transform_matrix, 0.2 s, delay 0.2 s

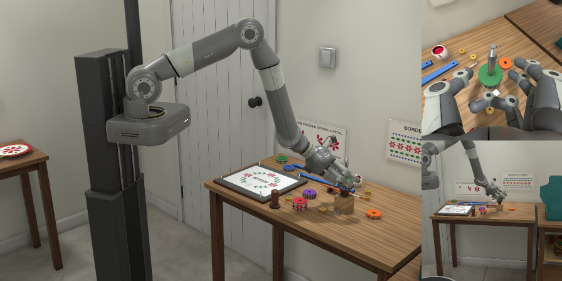R 707 310 136, 69 33 -64, 43 -90 0, 76, tips 0 -53 176, 30 55 178, 0 47 179, -30 -25 119. Base. Camera 861 -1340 853, -37 87 -33, 93 38 -3
matrix: 0.580 0.428 0.693 0.707 0.276 -0.904 0.327 0.310 0.766 0.002 -0.643 0.136; gripper: 0.076; thumb: 0.000 -0.053 0.176; index: 0.030 0.055 0.178; middle: 0.000 0.047 0.179; ring: -0.030 -0.025 0.119
base: 0.000 0.000 0.000

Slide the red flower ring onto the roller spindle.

matrix: 0.580 0.428 0.693 0.704 0.276 -0.904 0.327 0.309 0.766 0.002 -0.642 0.138; gripper: 0.073; thumb: 0.000 -0.049 0.176
